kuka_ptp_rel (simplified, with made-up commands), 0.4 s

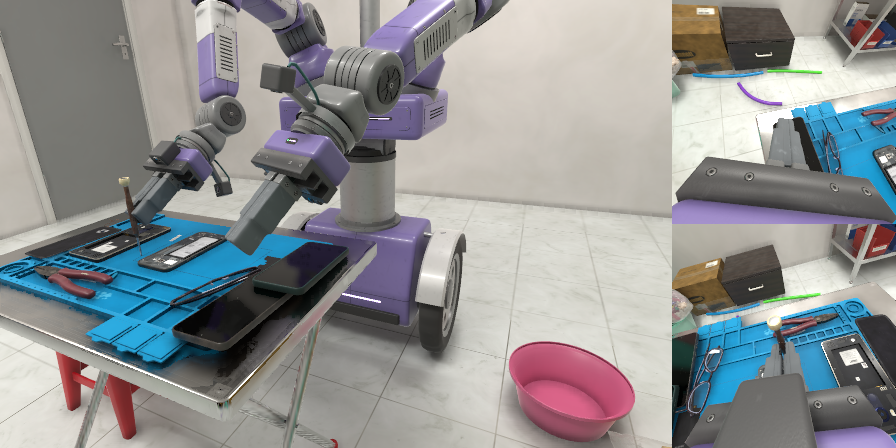R joints -11 71 -12 92 23 -40 -18, 659 -110 84, 84 -8 -54, -9 -100 0, 7. L joints 26 77 38 56 124 -15 -12, 753 169 121, 70 -31 -64, -40 -92 0, 0. Torso joints 12. Camera 1045 421 272, -84 -42 -35, -44 90 -4

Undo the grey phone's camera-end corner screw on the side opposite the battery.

R: PTP_REL {A1 -5.45, A2 8.85, A3 3.72, A4 -17.50, A5 44.99, A6 -10.28, A7 -21.05}
R: GRIP(0.0)
L: PTP_REL {A1 0.08, A2 0.02, A3 0.07, A4 0.01, A5 0.01, A6 0.01, A7 -0.07}
L: GRIP(0.2)
